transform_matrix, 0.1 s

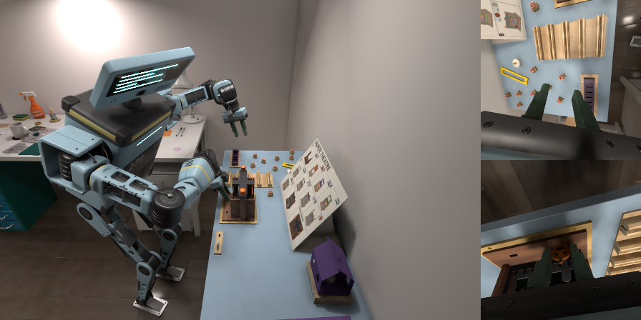R 458 63 36, 39 11 -91, -26 97 0, 31. L 445 319 219, 31 0 -95, -95 5 -31, 38. Base. Camera 771 -773 778, -24 81 -53, 96 29 0
right matrix: -0.882 -0.260 0.393 0.458 -0.237 0.966 0.106 0.063 -0.407 0.000 -0.914 0.036; gripper: 0.031
left matrix: -0.044 -0.950 0.308 0.445 -0.999 0.047 0.000 0.319 -0.015 -0.308 -0.951 0.219; gripper: 0.038
base: 0.000 0.000 0.000

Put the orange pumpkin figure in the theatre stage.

right matrix: -0.882 -0.260 0.392 0.458 -0.238 0.966 0.106 0.063 -0.406 0.000 -0.914 0.036; gripper: 0.045
